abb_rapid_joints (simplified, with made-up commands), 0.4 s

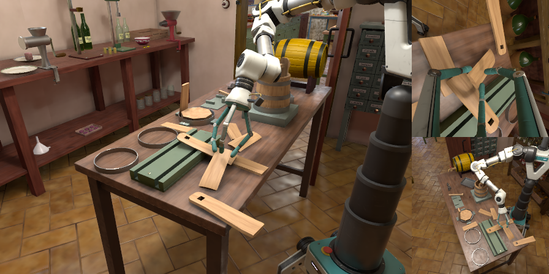R joints 59 63 -102 125 28 -39 95, 506 -137 70, 42 39 -82, 90 -22 36, 40, tips 0 -30 199, 15 9 197, -25 20 200. Torso joints 455. Base. Camera 768 610 517, -24 -86 -45, -96 27 0
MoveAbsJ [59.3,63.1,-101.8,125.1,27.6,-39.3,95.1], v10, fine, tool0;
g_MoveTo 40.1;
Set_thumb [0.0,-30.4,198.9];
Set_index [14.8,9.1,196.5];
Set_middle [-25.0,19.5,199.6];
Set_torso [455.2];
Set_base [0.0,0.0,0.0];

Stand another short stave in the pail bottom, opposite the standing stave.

MoveAbsJ [78.0,47.2,-103.4,121.5,60.8,-66.5,89.8], v200, fine, tool0;
g_MoveTo 25.5;
Set_thumb [0.0,-22.2,197.6];
Set_index [14.5,9.0,196.4];
Set_middle [-14.9,7.3,196.5];
Set_base [0.1,0.0,0.0];
